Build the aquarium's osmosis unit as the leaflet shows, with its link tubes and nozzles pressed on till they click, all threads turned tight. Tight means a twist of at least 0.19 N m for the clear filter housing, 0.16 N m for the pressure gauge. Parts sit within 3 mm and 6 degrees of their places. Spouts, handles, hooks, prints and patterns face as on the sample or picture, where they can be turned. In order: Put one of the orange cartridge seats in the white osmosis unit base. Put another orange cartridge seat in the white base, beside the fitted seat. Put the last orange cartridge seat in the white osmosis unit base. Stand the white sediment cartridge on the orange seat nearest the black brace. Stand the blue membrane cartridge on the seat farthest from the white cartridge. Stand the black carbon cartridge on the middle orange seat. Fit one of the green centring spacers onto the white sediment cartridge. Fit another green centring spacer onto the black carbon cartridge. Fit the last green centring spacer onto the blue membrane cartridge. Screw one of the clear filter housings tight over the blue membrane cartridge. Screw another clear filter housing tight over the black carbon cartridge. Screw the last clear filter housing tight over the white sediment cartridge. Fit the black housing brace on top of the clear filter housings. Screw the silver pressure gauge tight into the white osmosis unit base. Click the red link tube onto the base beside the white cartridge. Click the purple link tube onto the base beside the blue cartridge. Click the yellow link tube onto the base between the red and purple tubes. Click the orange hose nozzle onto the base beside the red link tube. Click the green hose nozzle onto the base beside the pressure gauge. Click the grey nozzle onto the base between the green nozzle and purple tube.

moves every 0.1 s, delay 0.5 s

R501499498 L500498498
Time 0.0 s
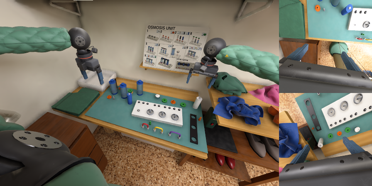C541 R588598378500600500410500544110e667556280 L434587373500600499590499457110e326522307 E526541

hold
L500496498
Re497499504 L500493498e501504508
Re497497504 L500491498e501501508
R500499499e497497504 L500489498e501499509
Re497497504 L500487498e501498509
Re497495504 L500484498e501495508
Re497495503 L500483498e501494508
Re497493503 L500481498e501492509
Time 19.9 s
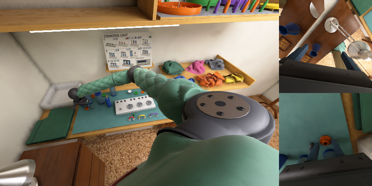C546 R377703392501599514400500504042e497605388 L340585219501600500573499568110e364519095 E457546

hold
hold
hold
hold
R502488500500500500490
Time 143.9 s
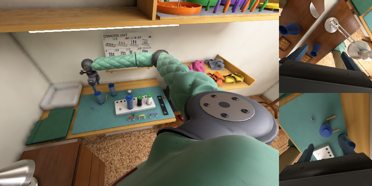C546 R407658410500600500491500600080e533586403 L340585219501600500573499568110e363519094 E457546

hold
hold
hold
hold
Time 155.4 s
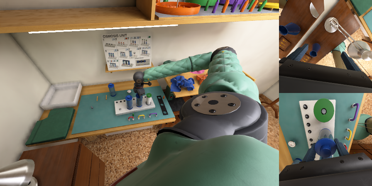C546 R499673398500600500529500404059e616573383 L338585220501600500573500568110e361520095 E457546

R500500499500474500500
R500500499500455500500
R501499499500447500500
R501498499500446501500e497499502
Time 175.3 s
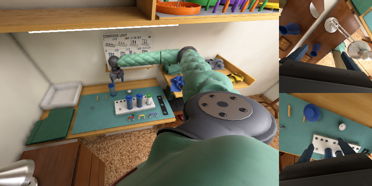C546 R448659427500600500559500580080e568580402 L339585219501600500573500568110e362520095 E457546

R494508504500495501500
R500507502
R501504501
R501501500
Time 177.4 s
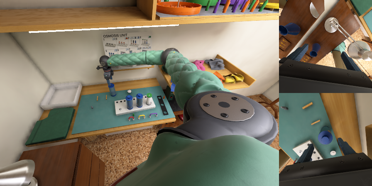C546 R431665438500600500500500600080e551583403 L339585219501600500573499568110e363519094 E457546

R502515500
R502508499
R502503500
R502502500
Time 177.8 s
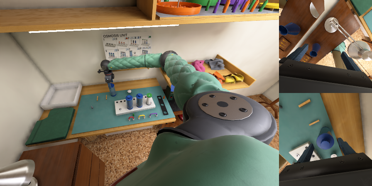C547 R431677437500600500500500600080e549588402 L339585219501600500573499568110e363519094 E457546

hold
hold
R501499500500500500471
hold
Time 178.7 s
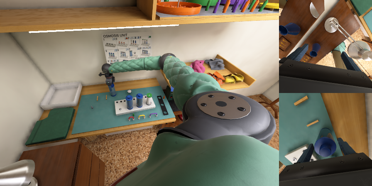C546 R431682437500600500500500600075e548590402 L339585219501600500573499568110e363519094 E457546

R501498500500500500504
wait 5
R502489499500500500490
R504477499
R511464497500498500500
R520456493500494500500e519479504
R530458488500485500500
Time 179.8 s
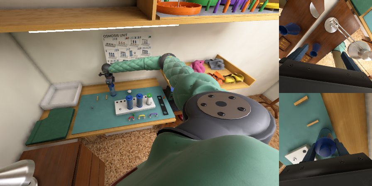C546 R431682437500600500500500600058e548590402 L339585219501600500573499568110e363519094 E457546

R539464485499475500500
R544471484499467500500
R546476483499462500500
R548477482499457500500
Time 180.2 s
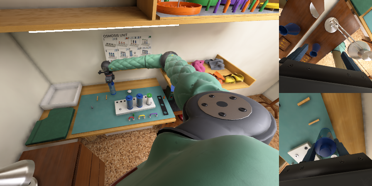C547 R435668436500600501495499600058e555584403 L339585219501600500573499568110e363519094 E457546

R547477482499454500500
R547477482500451500500e541481489
R548476481500449500500
R548476481500449499500
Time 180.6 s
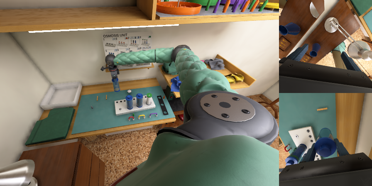C546 R449656430500600501459499591058e574575401 L339584219501600500573499568110e363519094 E457546

R547477482499449499500
R547476482499450500500
R546477482499453500500
R548476481500454500500
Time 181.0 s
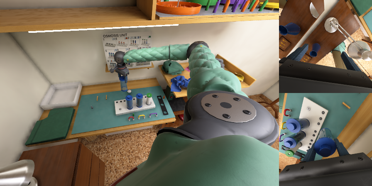C546 R472646422499600501406499535058e594567396 L339584219501600500573499568110e362519094 E457546

R546478482500459500500
R546480482500464499500
R544485482500470499500
R540498484500479500500
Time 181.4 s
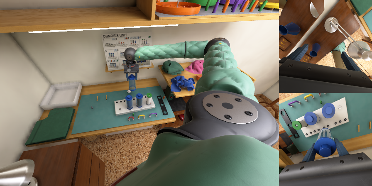C546 R489637415499600500404499471058e614561386 L339584219501600500573499568110e361520095 E457546

R532512487500488500504
R520523492500494500500
R511528496
R505523497
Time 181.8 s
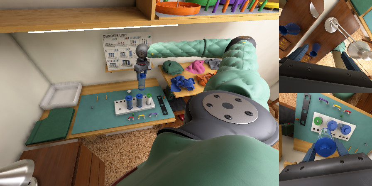C546 R508629408500600500437500423058e631556373 L338584219501600500573500568110e361520095 E457546

R502513498
R501506499500500500500
R501502498
hold
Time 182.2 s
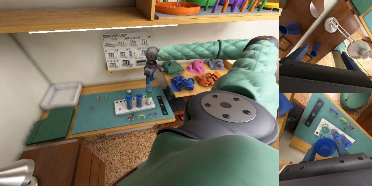C546 R519635404499600500450500413058e637554367 L338584220500600500573500568110e360521096 E457546

hold
hold
hold
R500499500
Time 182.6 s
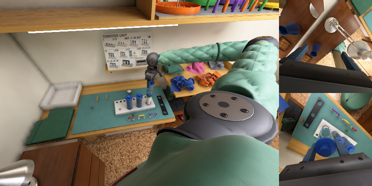C546 R521642403500600500450500413058e638554367 L338584220501600500573500568110e361520095 E457546

hold
R499499499
hold
hold
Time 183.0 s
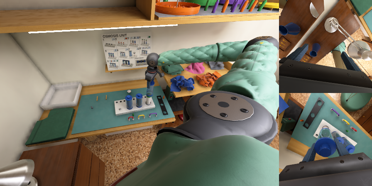C546 R520642403500600500450500413058e637554367 L338584220501600500573500568110e360521095 E457546

hold
hold
hold
hold
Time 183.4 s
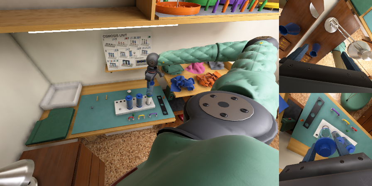C546 R520642403500600500450500413058e637555367 L338584220501600500573500568110e361521095 E457546

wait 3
R501498498
hold
hold
R500498499
R500499499
R500503498
R500508498
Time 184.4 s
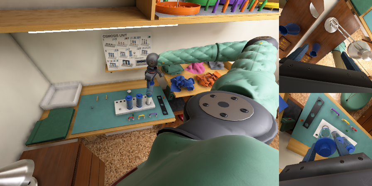C546 R520642403500600500450500413058e637554367 L338584220501600500573500568110e360521095 E457546

R500514498
R501518499
R501526499
R501532499
R500536498
R500535499
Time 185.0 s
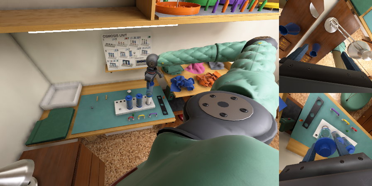C546 R520644403500600500450500413058e636555368 L338584220501600500573500568110e360521095 E457546

R501530499
R501523499500501500500
R500514499500508500500
R501508498500515500500
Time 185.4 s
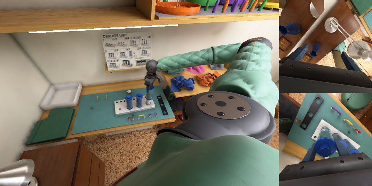C546 R520659403500600500450500413058e633558371 L338584220501600500573500568110e360521095 E457546

R501503499501518500500
R500502499501517500500
R500501499500511500500
hold
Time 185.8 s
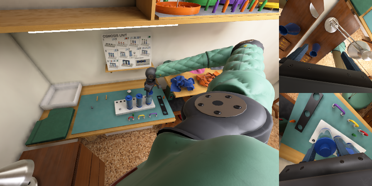C546 R520670402500600500449500414058e630561373 L338584220501600500573500568110e361520095 E457546

hold
hold
R500499498500522500500
R500499498500545500500e497500504
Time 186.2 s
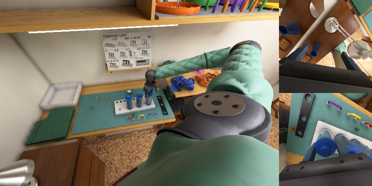C546 R520672403500600501429501429058e630561374 L338584220501600500573500568110e361521095 E457546

R500499498500554500500
R500499498500556500500
R500499498500556500500
R499499498500557501500
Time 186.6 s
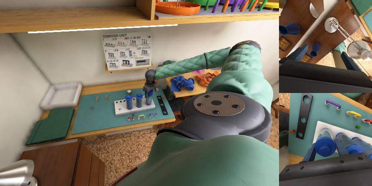C546 R520672403500600500425500434058e630561374 L338584220501600500573500568110e360521095 E457546

R499499498500556501500
R499499498500556501500
R499499498500556501500
R499499498500556501500
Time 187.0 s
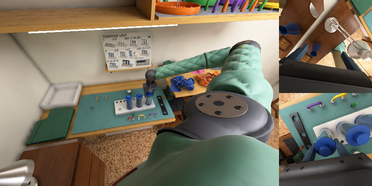C546 R520672403500600500402500518058e630561374 L338584220501600500573500568110e360521095 E457546

R498499498500556501500
R498499498500556501500
R498499498500557501500e497500504
R498499499500555501500
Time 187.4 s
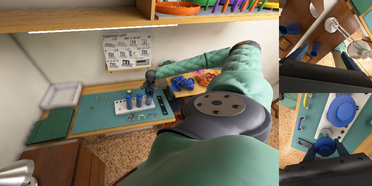C546 R520672403500600500438500578058e630561374 L338584220501600500573500568110e360521095 E457546

R498499499500557501500
R498499499501557501500
R499499499501556501500
R499499499501556500500
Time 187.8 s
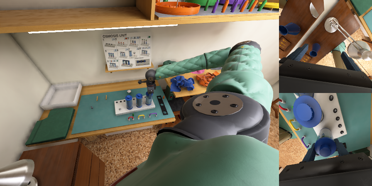C546 R520672403500600500525500597058e630561374 L338584220501600500573500568110e360521095 E457546

R499499499501555500500
R499499499501556500500
R499499500501556500500
R499499500500556500500
